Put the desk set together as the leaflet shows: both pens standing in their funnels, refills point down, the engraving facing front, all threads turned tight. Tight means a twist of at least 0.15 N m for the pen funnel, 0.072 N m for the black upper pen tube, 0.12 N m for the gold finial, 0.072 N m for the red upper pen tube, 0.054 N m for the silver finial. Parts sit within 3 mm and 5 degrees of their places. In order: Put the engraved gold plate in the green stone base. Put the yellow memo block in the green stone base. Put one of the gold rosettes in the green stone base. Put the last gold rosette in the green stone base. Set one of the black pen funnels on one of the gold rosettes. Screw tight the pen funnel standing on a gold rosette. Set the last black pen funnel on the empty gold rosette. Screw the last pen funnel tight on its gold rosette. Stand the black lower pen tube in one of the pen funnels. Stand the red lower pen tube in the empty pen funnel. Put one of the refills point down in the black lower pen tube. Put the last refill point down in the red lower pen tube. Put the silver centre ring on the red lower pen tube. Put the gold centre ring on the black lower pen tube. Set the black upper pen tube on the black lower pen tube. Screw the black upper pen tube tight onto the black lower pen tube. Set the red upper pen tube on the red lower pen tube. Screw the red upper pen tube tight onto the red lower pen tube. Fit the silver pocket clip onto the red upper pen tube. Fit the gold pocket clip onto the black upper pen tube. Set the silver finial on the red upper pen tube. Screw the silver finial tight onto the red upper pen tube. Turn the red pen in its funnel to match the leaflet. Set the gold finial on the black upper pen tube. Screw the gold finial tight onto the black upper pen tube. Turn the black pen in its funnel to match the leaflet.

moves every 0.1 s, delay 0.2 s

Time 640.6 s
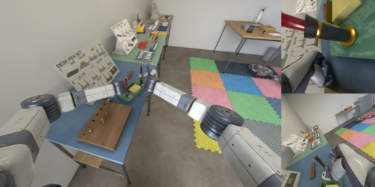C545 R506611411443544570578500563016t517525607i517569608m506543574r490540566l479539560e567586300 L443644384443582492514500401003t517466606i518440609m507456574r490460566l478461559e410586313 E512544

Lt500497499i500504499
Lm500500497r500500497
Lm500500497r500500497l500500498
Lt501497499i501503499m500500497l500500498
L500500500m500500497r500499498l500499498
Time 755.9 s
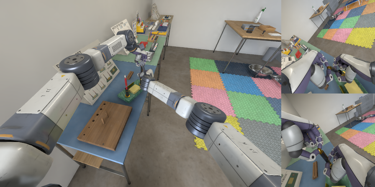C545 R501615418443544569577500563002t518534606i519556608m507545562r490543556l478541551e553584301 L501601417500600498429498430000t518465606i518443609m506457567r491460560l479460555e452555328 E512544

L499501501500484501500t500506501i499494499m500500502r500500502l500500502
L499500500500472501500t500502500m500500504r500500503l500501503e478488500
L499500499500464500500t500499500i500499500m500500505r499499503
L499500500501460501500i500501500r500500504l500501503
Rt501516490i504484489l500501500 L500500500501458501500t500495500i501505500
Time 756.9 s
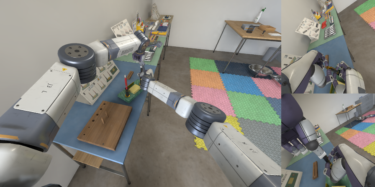C545 R501615418443544569577500563002t517534606i518556608m507545562r490543556l478542551e553583301 L500601417500600498518498402003t518467607i519441608m506457574r491460566l478461560e455547327 E512544

L500501500500508500500t501496497i500504497r500500499l501500499e489494503
Rt501511494i503488492l501500500 L500501501499528500500t501487493i502509493m500500498r500500497l501500497
Rt501513493i503486491r500499501 L499500500499539499500t502481490i503514489m500500497
Rt501515492i503485490 L500499501500543498500i504515490m500500497r500500497
L501499501500542498500t502482491i504517489m500500497r499500497l501500497
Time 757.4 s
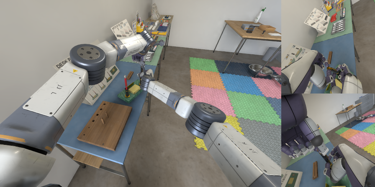C545 R501615418443544569577500563001t517534606i518556608m507545562r490544555l478542550e553584301 L500601417499600497520498402001t518467606i519444607m506457573r491460565l479461558e454547327 E512544

Rt501517491i503484489 L502499501500541499500t502482490m500500497
Rt502518489i503483488 L501500501500539499500m500500497r500500497e496513501
L501500501500537498500i504518488m500500497r500500497l500500498
L501500501500533498500t501487492i503514491r500500498
L501500500500520499500t500495498i501505498m500500501r500500501l501500500
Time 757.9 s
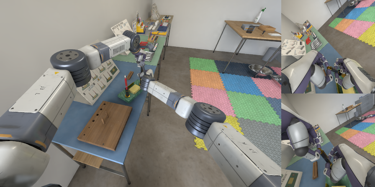C545 R501615418443544569577500563001t517534606i519555608m507545562r490543556l478542550e553584301 L501601418499600498448497415000t518466606i518444608m506457568r490460561l479461555e447553328 E512544

L501500499t500501500i500499500l500500501
Lt500504501i499497500
L499500500500497500500t500506500i499495499l500500501
L499500501500485501500t500506501i499493499m500500502r500500502l500500502
Rt502516491i503484489 L499500500500472501500t500501499m500501503r500499503l500500503
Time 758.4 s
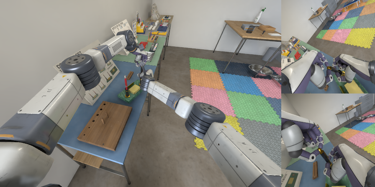C545 R501616418443544569577500563001t517534606i519556608m507545562r490543556l478542550e553584301 L501601418500600498429498429004t517468607i518441609m507457568r490460561l479461555e451555328 E512544

Rt501514493i502486492 L499500499500465501500i500497500m500500505r500499504e485484499
Rt502516491i503485490 L499500500500462501500i500501500r500500502
Rt501512494i502488493r499501499 L500500500500459501500t500495500i501505500r500500502l500500502
L501500499501458501500
Rt502513493i503487492 L501500499501458501500i500505500
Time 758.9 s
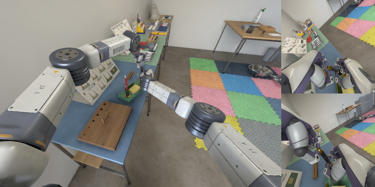C545 R501615418443544569577500563001t517534606i519556608m507545562r490543556l478542550e553584301 L500601417499600497478497402009t517470606i518436608m507457573r491460565l479461558e448548328 E512544

Rt502515491i503485490 L500500500500458501500t500498500i500505500
Rt502515492 L501500500500467501500t500503500i500505500
L502500499500484501500i501505500
Rt502516491 L501501500499505500500i501505499e494495500
Rt502518490i503483489e501499500 L499502500499526499500t501496498i501503498
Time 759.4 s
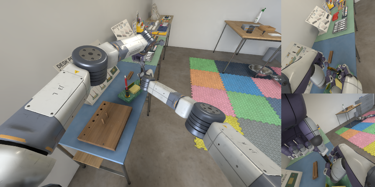C545 R501615418443544569577500563001t517534606i519556608m507545562r490544555l478542550e553584301 L500601417500600498542499409003t516468607i518443608m507457574r491460566l478461559e464548326 E512544

Rt502518489i503483488 L499501500499538499500t502488495i502509494m500500498r500500498l501499498e455493505
L500501500500543499500t502482491i503514490m500500497r500500497
L502499501500542499500t502483491i503516489m500500497l501499497
L502500500499541498500t502482490i503518488m500500497r499500497
L501500501499540498500m500500497r499500497l500500498
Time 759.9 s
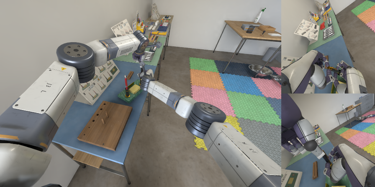C545 R501615418443544569577500563001t517534606i519555608m507545562r490544555l478542550e554583301 L500601417499600498490498401001t518466606i519445608m507457571r491460564l479460557e447548328 E512544

L501500501500538498500i504518487m500500497l500500498
L501501501500533499500m500500497r500500497l500500498
L501501500500521499500
Lm500500497r500499497l500499498
L500501500500502500500
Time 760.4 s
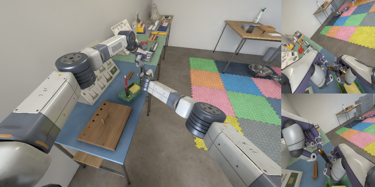C545 R501615418443544569577500563001t517534606i519555608m507545562r489544555l478542550e554583301 L501601418499600497431498428000t518466607i519445609m507457567r490460560l479460554e453554328 E512544

hold
Lm500499498r500499498l500499498
Lt501486492i503515490r500499499
L500501499t500494497i501506496m500499500l500500499
L501501499500499500500t500501500i500499500m500501501r500501501l500501501
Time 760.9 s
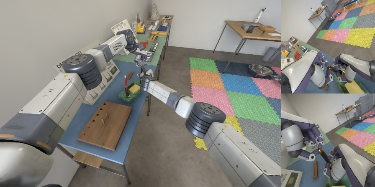C545 R501615418443544569577500563001t517534606i519555608m507545562r489544555l478542550e553583301 L501601418499600497428498430000t518466607i519445609m507456564r490459557l478458552e454554328 E512544

L501501499t500503500i499497500r500501501
L501501500500497500500t501506500i500495500
L500500500500486500500t500507502i499492499m500500504r500500502l500500503
L499500500501473501500t500503500i499492499m500500506r500499505e476487500
Rt502516491i503484489 L498499500501465501500t500499500i500496500m500500506l501501503
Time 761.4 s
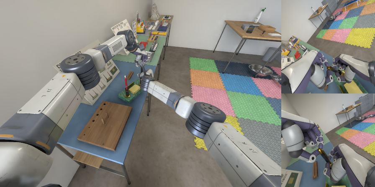C545 R501615418443544569577500563001t517534606i519555608m507545562r489544555l478542550e553583301 L501601417499600497432497427007t518470606i518441609m507457565r490459558l478459552e449554328 E512544

Rt503518490i504483488 L499500499500461501500t500497499i500500499m500500506r500501503l501502504
Rt502514493i503486491 L501500500500458500500t500494499i501505500r500501505l501502505
Rt501510495i502490494m500500499 L501499500501457501500r500501504
Rt501508496i502491495 L500499500500458501500t500496500i500505500
L500499499500457501500i500505500
